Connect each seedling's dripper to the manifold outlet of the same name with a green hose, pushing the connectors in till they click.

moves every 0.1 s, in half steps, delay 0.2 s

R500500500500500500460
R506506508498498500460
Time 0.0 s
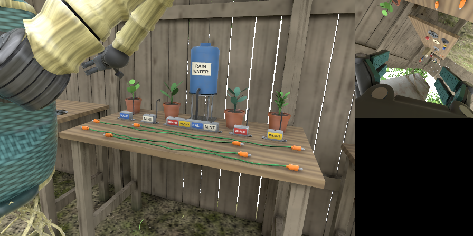C515 R414505512445516582426535443112e517418406

R513518518496496500460
R525532533492492500460
R535546547488488498476
R538552551486486498500e560586512
R539552549486488498500e554588512
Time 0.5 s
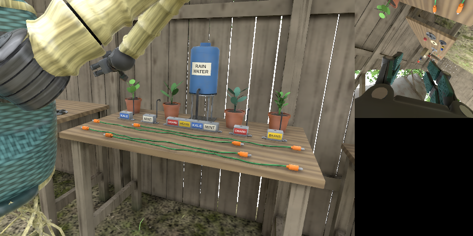C515 R419512519440521577430532437054e525429408

R535550547486488498500e558602510
R529542539488490500500
R525534529492494500500
R519530523494494498500
R515526522494494498500
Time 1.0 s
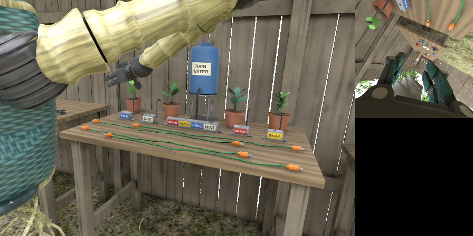C515 R428524530433530568437525427055e539456410

R517528525494494500500
R521530527494494500500e528630499
R525538531492494500500e518612503
R523542533492492500500e508594510
R525550537490490500500e499576520
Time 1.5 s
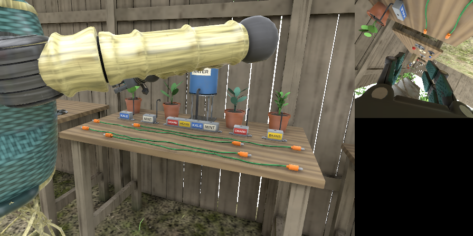C515 R434533537430535562442521422055e548489410

R531564545488488500500e495576530
R536578551484486498500e487582538
R536588551482484497500
R533588547484484498500
R527586539484486498500
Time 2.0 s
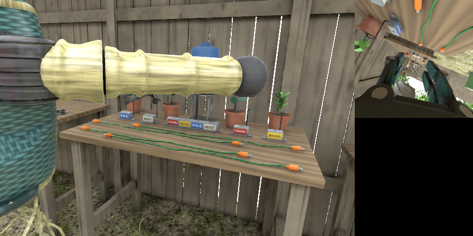C515 R442551549423543547452511413055e546511418

R519580531486488498500e477542541
R511564518488490498500e479536535
R506550508490492498500e485522524
R502530504e492514512
R498518502
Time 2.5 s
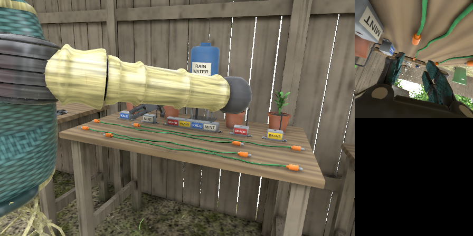C515 R447571556419549532463500407055e540522428

R500508500
hold
hold
hold
hold
R502510506500500500475
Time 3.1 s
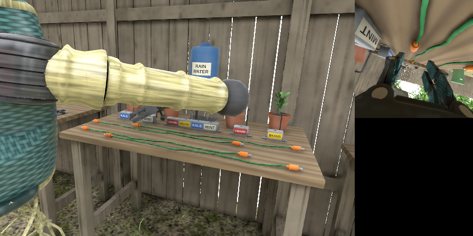C515 R447573556419550532463500407055e540524428

R504522510
R502530512
R502530510
R502524506
R502518502
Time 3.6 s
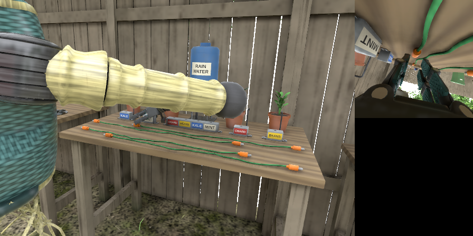C515 R448579559419550532463500407030e538527430

R500510500
R500506500
hold
R498502500498500500470
R498500500
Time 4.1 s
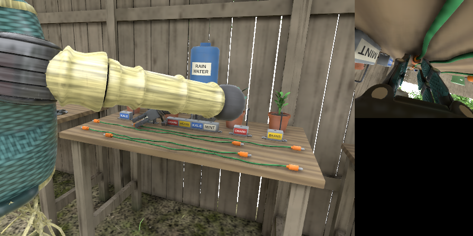C515 R448582559419550532463500407030e538528431

Re500504498
hold
hold
hold
R500492500502500498500
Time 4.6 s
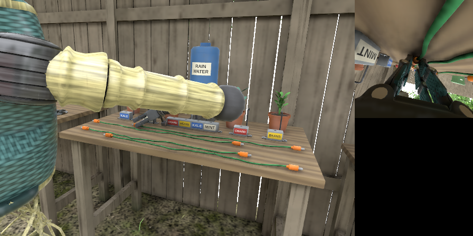C515 R448582559419550531463499407017e537528431

R500482500502498496500
R498472500506490490500
R494464500508484484500
R492460500513480478500e497454518
R492454502515476474500e493452524
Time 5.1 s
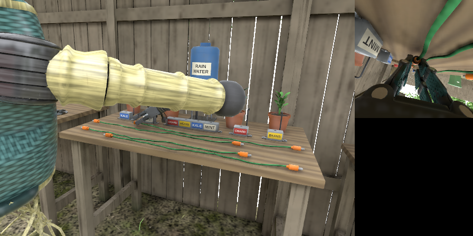C515 R448576559421554529469506405017e538522432

R492454504515476472500
R492456506515476472500
R490456508515476472500
R490454510515476474500e483444532
R488458512515476474500e481448529
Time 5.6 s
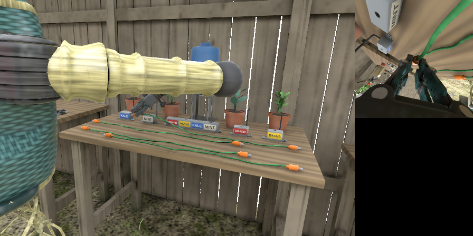C515 R446564560431569521495524403017e535507439

R486460514515476472500e479448529
R483460518517476472500
R481464521517476472500
R481470523515476472500
R479472525515476472500e465458539
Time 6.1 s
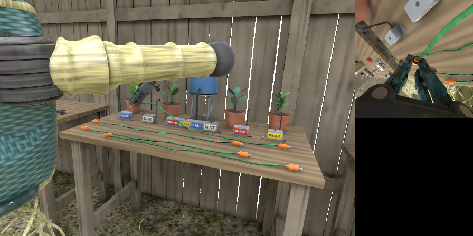C515 R442554564445582518524536410017e529493448

R477476529515476474500
R477480531517476474500
R475484533517476472500
R473488533517476472500
R475492535515476472500e457472537
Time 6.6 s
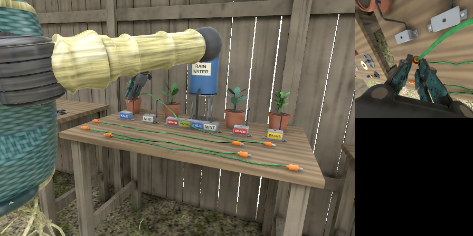C515 R436548572462591520553538425017e519482458

R477496535515476472500
R475500535517476474500
R475500537517476474500
R475504535517476472500e457480531
R477508535517476472500
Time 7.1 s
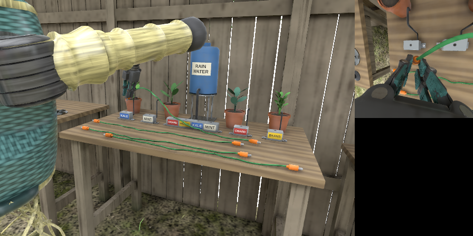C515 R430547582480594526577532445017e507474468

R479514535517476472500
R479520533517476474500
R481530527517476474500e465494523
R485536524517476472500e469498519
R492538516517478474500e476498515
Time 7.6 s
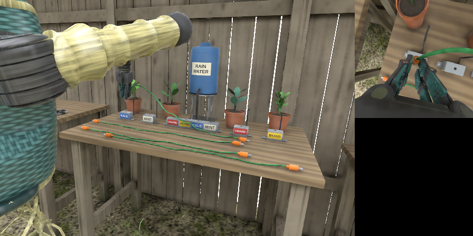C515 R424552591496592538594517469017e496471475

R496536508515480476500
R498528504513482480500
R498522500508486486500
R500514500504492492500
R502510500
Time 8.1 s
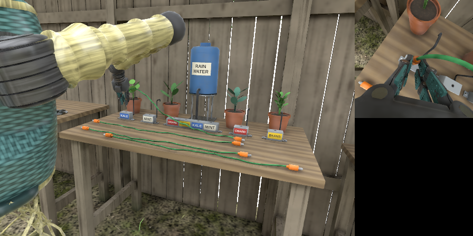C515 R423561594506587549599500487017e491470478

hold
hold
hold
hold
hold
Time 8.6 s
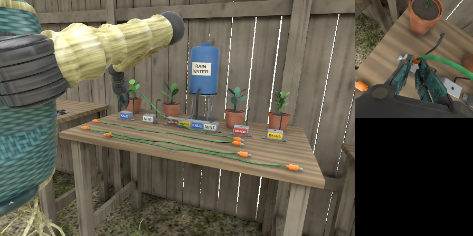C515 R423562594507586550599499489017e491470478

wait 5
R498508496
R498516494
R498520494502500500500e504514502
R500520496
R502518498
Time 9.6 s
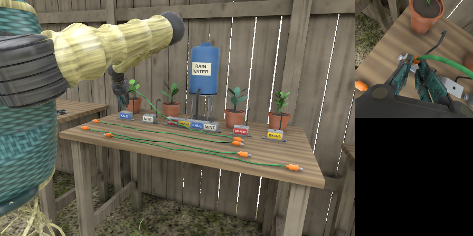C515 R423564593507586550599499489017e491471478

R500514498
R500514500
R500516500
R500520500498500500500
R498526500496500500500
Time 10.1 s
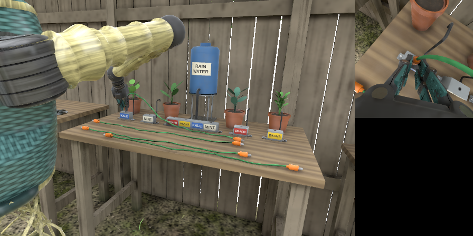C515 R423569593507586551599499489017e491473479

R498536502494500500500e498528508
R500540502494500502500
R500546502492500502500
R500544502
hold
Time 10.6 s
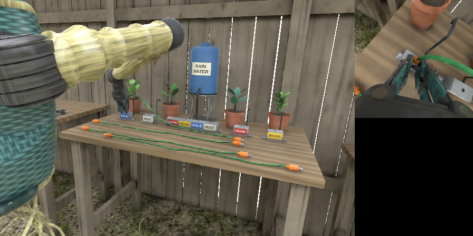C515 R423572593507586551599499488017e491476480

R500540500
R500528500
R498514500492500502500
R498502498496500500500
R498494498500500500500
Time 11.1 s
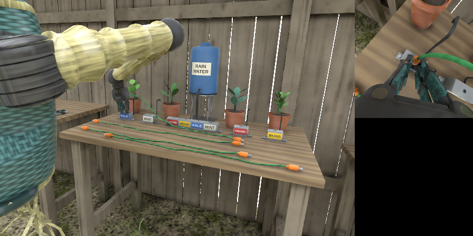C515 R423572593507586551599499488017e491475480

R498492498
hold
hold
R498492498500500500513
hold
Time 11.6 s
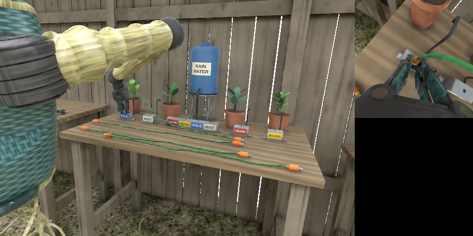C515 R423572593507586550599499488017e491475480

R498492498502500500500
hold
R500492494e508500494
R498474484e512486488
R497448470e515464480
